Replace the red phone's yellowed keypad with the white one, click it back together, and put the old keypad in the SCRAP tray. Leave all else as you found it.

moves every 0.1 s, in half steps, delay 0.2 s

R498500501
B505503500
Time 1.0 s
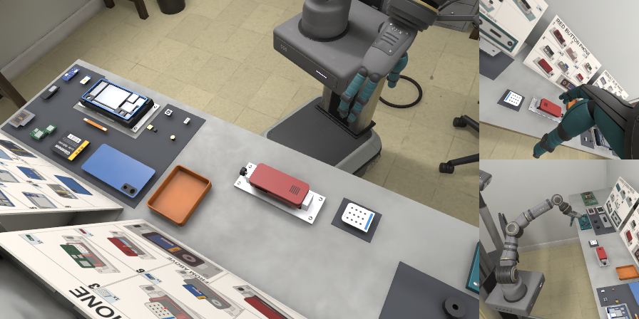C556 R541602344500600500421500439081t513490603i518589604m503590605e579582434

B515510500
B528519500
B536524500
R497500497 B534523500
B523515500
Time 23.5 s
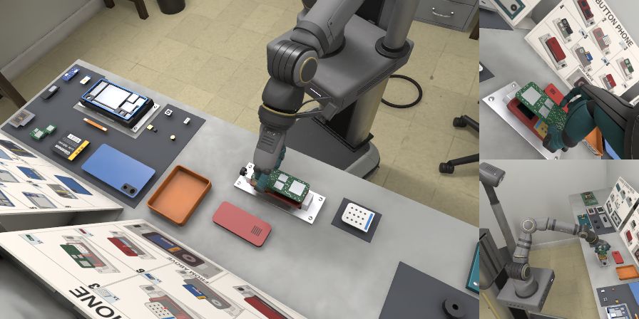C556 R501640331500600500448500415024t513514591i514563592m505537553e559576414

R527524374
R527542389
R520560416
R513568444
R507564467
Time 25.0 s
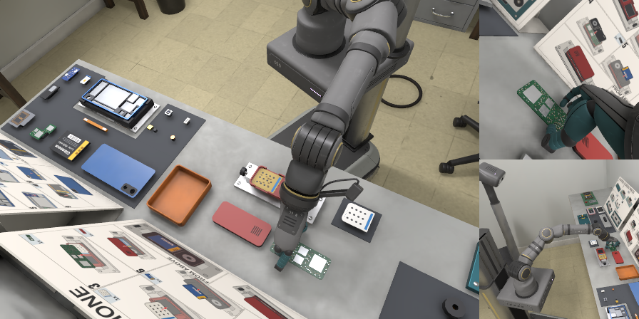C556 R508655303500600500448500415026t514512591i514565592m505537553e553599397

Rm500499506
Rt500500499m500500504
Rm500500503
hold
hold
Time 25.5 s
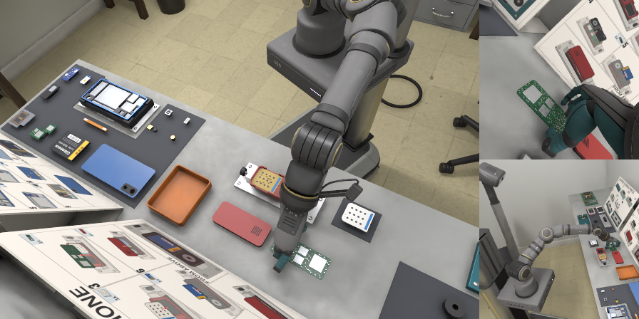C556 R507655303500600500448500415030t513510591i513569592m505536562e553599397

R498488501t500502500i500498500
R499476503i500499500
R497452510t500507499i500494498m500500498
R493432522t500502500i500498499m500500501
R485422551t501507499i501493498m500500499
R477424581t500498500i500501501m500500501e522414554
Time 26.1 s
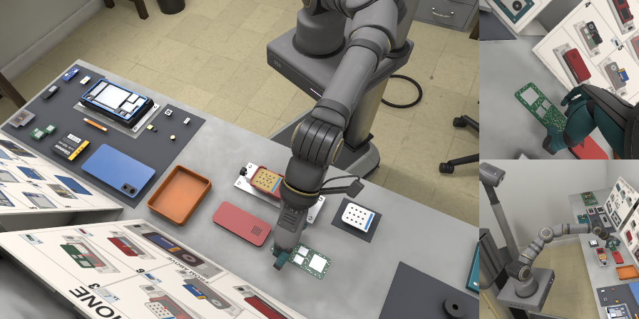C556 R507649304500600500448500415024t513514590i513565591m505536562e553597398

R472444609t500498500
R469466623
R471486622
R473498611
R478504594
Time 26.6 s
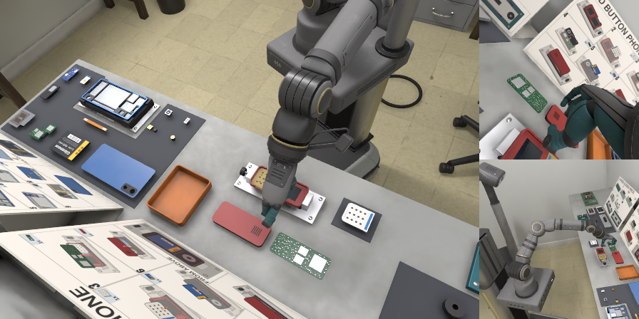C556 R502640321500600499448499415025t513513590i513566592m505536562e557581409

R481508575
R487512552
R491514533
R494512517
hold
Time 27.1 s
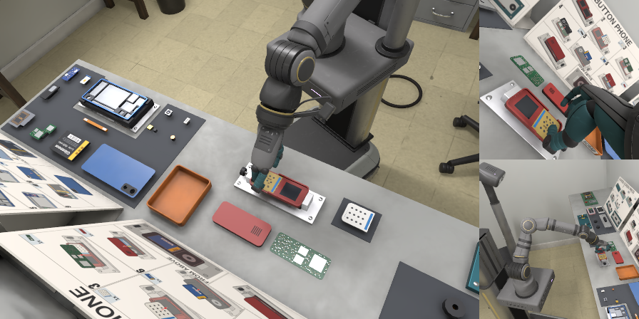C556 R499642335500600500448500415025t513513590i513566592m505536562e557573417

hold
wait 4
R498508501
R498518501
R499530503
R499534503
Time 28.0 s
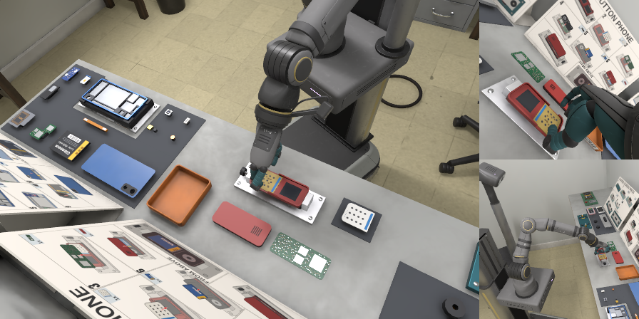C556 R499643335500600500448500415025t513513590i513566592m505536562e557573417

R497530503
R498524501
hold
hold
hold
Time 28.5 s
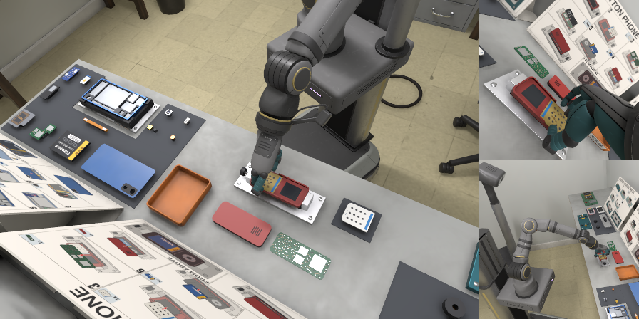C556 R499648336500600500448500415025t513513590i513566592m505536562e556574416

Rt500502500i500497500
Rt501504500i501495500
Ri500497500
R499500503t500501500i500498499
Rt500503499i500496498m500500498
Rt500504499i501495498m500500497
hold
Rt501505499i501495499m500500497
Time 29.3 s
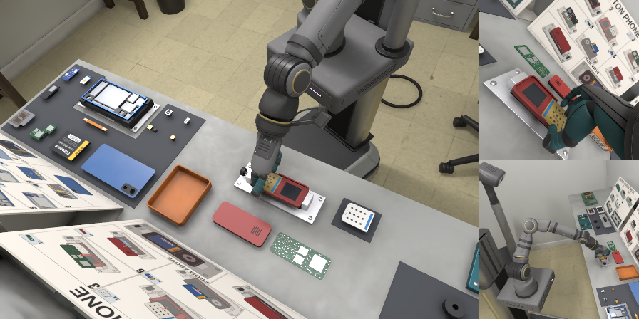C556 R499649336500600500448500415023t513514590i514564591m505536560e556574416

Rm500500497
hold
R498498501t500504499m500500497
R498496501
R498494501
R498490501m500500498
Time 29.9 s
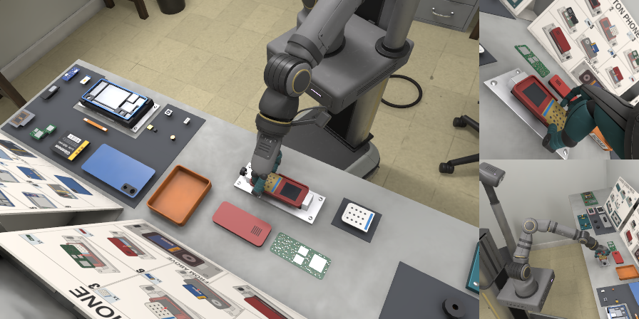C556 R499649336500600500448500415023t514514591i514564591m505536555e556574416

R498488501
R498482501
R498478501i500495499m500501499
R498476501
R498476501
